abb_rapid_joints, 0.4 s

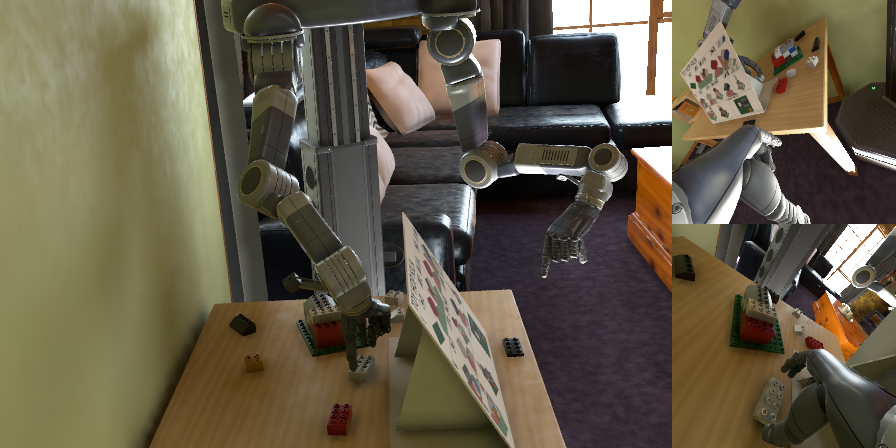R joints 25 50 -51 32 63 -101 -138, 472 -233 45, -1 0 -100, -74 67 1, 77, tips 15 1 124, 24 92 125, 7 92 125, -10 40 66, -21 39 60. L joints 55 16 -27 79 43 -104 -104, 379 292 65, 0 0 -100, -15 99 0, 71, tips 15 12 123, 15 -104 124, 6 -43 74, -10 -40 66, -21 -39 60. Torso joints 649. Base. Camera 1771 -788 777, -88 36 -32, 40 91 -8
T_ROB_R: MoveAbsJ [24.5,49.8,-50.9,32.0,63.2,-101.0,-138.2], vmax, fine, tool0;
T_ROB_R: g_MoveTo 76.7;
T_ROB_R: Set_thumb [15.0,0.6,124.2];
T_ROB_R: Set_index [23.7,92.3,125.2];
T_ROB_R: Set_middle [6.5,92.3,125.4];
T_ROB_R: Set_ring [-9.7,40.4,65.7];
T_ROB_R: Set_little [-21.3,38.8,59.8];
T_ROB_L: MoveAbsJ [54.7,16.0,-27.3,78.9,43.1,-104.2,-103.9], vmax, fine, tool0;
T_ROB_L: g_MoveTo 70.7;
T_ROB_L: Set_thumb [14.7,12.1,122.7];
T_ROB_L: Set_index [14.9,-104.1,124.2];
T_ROB_L: Set_middle [6.0,-43.1,73.7];
T_ROB_L: Set_ring [-10.0,-40.0,65.6];
T_ROB_L: Set_little [-21.5,-39.3,59.7];
Set_torso [648.9];
Set_base [0.0,0.0,0.0];

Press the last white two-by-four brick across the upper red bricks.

T_ROB_R: MoveAbsJ [22.7,50.3,-50.6,27.3,63.2,-98.8,-140.8], vmax, fine, tool0;
T_ROB_R: g_MoveTo 73.9;
T_ROB_R: Set_thumb [14.9,3.3,124.2];
T_ROB_R: Set_index [23.7,89.9,125.2];
T_ROB_R: Set_middle [6.5,90.3,125.4];
T_ROB_R: Set_ring [-9.8,40.5,65.5];
T_ROB_R: Set_little [-21.1,38.8,59.8];
T_ROB_L: g_MoveTo 70.5;
T_ROB_L: Set_thumb [14.7,11.7,123.0];
T_ROB_L: Set_index [15.0,-105.0,123.9];
T_ROB_L: Set_middle [6.0,-43.2,73.8];
T_ROB_L: Set_ring [-10.0,-40.1,65.7];
T_ROB_L: Set_little [-21.2,-39.2,59.7];
Set_base [0.0,0.1,0.0];
